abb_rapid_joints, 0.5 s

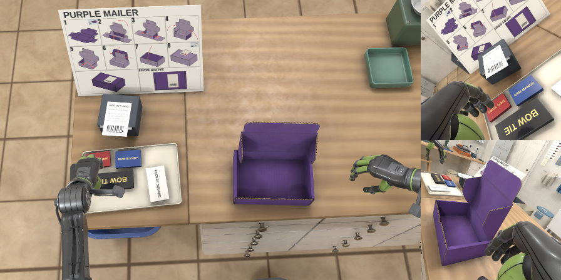R joints 42 63 -28 121 92 -63 6, 423 -173 1073, -2 35 -94, 72 65 23, 32, tips 15 24 124, 21 70 125, 4 70 125, -13 71 122, -27 73 110. L joints 63 83 -58 81 87 -56 -1, 498 553 1024, 3 -1 -100, -100 -2 -3, 63, tips 15 -8 124, 21 -86 126, 4 -86 125, -12 -86 121, -27 -89 109. Torso joints 453. Base. Camera 97 266 2286, 37 -3 -93, -7 -100 0
T_ROB_R: MoveAbsJ [42.3,62.7,-28.3,121.1,92.2,-63.0,6.3], vmax, fine, tool0;
T_ROB_R: g_MoveTo 31.6;
T_ROB_R: Set_thumb [14.9,23.6,124.2];
T_ROB_R: Set_index [20.8,70.3,125.4];
T_ROB_R: Set_middle [4.1,70.0,125.4];
T_ROB_R: Set_ring [-12.6,70.9,121.7];
T_ROB_R: Set_little [-27.0,72.8,109.7];
T_ROB_L: MoveAbsJ [62.9,82.9,-58.0,81.3,87.3,-55.8,-1.5], vmax, fine, tool0;
T_ROB_L: g_MoveTo 63.5;
T_ROB_L: Set_thumb [15.2,-7.5,124.4];
T_ROB_L: Set_index [20.9,-86.0,125.9];
T_ROB_L: Set_middle [3.9,-86.0,125.5];
T_ROB_L: Set_ring [-12.3,-86.4,121.3];
T_ROB_L: Set_little [-27.3,-88.9,108.8];
Set_torso [453.0];
Set_base [0.0,0.0,0.0];

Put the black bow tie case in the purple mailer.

T_ROB_R: MoveAbsJ [42.4,62.7,-28.4,121.0,92.2,-63.0,6.3], vmax, fine, tool0;
T_ROB_R: g_MoveTo 32.0;
T_ROB_R: Set_thumb [15.3,23.8,123.8];
T_ROB_R: Set_index [20.8,70.2,125.4];
T_ROB_R: Set_middle [4.4,70.6,125.2];
T_ROB_R: Set_ring [-12.6,71.1,121.9];
T_ROB_R: Set_little [-27.1,72.6,109.7];
T_ROB_L: MoveAbsJ [58.2,78.8,-60.1,78.0,85.2,-48.6,-0.3], vmax, fine, tool0;
T_ROB_L: g_MoveTo 63.2;
T_ROB_L: Set_index [20.9,-86.2,125.9];
T_ROB_L: Set_middle [3.9,-86.2,125.5];
T_ROB_L: Set_ring [-12.3,-86.5,121.3];
